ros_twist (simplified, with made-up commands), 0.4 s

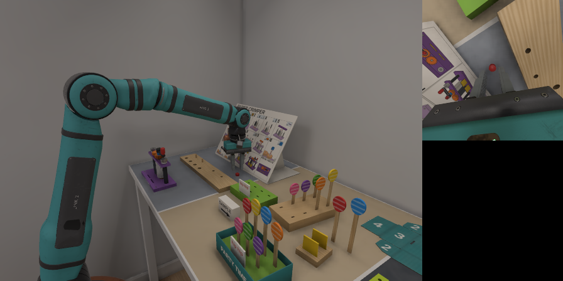R 746 -158 842, 0 0 -100, -82 58 0, 27. Base. Camera -48 -721 1281, 71 63 -31, 66 -75 -4

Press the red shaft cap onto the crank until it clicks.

twist: {linear: {x: 0.002, y: -0.001, z: -0.057}, angular: {x: 0.00, y: 0.00, z: 0.00}}
gripper: {position: 0.027}
cmd_vel: {linear: {x: 0.000, y: 0.000}, angular: {z: 0.000}}
